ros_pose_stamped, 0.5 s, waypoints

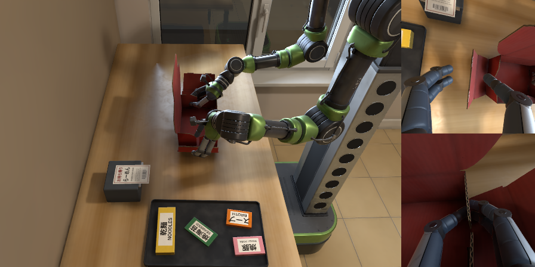R 525 -108 31, 78 -3 -62, -3 -100 1, 0, tips 0 -5 143, 12 8 146, -12 8 147. L 517 235 147, 42 -17 -89, -3 -98 18, 55, tips 0 37 145, 12 -36 147, -12 -36 146. Base. Camera 568 948 928, -6 -69 -72, -100 5 3
right_pose: {position: {x: 0.5250, y: -0.1077, z: 0.0311}, orientation: {x: 0.900, y: -0.014, z: 0.436, w: 0.010}}
right_gripper: {position: 0.0000}
right_thumb: {thumb_x: 0.0000, thumb_y: -0.0052, thumb_z: 0.1431}
right_index: {index_x: 0.0115, index_y: 0.0082, index_z: 0.1461}
right_middle: {middle_x: -0.0115, middle_y: 0.0083, middle_z: 0.1467}
left_pose: {position: {x: 0.5166, y: 0.2353, z: 0.1469}, orientation: {x: 0.973, y: 0.004, z: 0.214, w: 0.091}}
left_gripper: {position: 0.0554}
left_thumb: {thumb_x: 0.0000, thumb_y: 0.0369, thumb_z: 0.1452}
left_index: {index_x: 0.0115, index_y: -0.0356, index_z: 0.1466}
left_middle: {middle_x: -0.0115, middle_y: -0.0357, middle_z: 0.1465}
base: {forward: 0.0000, left: 0.0000, turn_left: 0.000}

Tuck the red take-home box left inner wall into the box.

right_pose: {position: {x: 0.5254, y: -0.1072, z: 0.0261}, orientation: {x: 0.896, y: -0.013, z: 0.443, w: 0.009}}
right_thumb: {thumb_x: 0.0000, thumb_y: 0.0174, thumb_z: 0.1295}
right_index: {index_x: 0.0115, index_y: -0.0157, index_z: 0.1332}
right_middle: {middle_x: -0.0115, middle_y: -0.0155, middle_z: 0.1340}
left_pose: {position: {x: 0.5181, y: 0.2776, z: 0.0825}, orientation: {x: 0.943, y: 0.044, z: 0.205, w: 0.257}}
left_gripper: {position: 0.0557}
left_thumb: {thumb_x: 0.0000, thumb_y: 0.0372, thumb_z: 0.1452}
left_index: {index_x: 0.0115, index_y: -0.0351, index_z: 0.1465}
left_middle: {middle_x: -0.0115, middle_y: -0.0354, middle_z: 0.1464}
base: {forward: -0.0001, left: -0.0005, turn_left: 0.001}
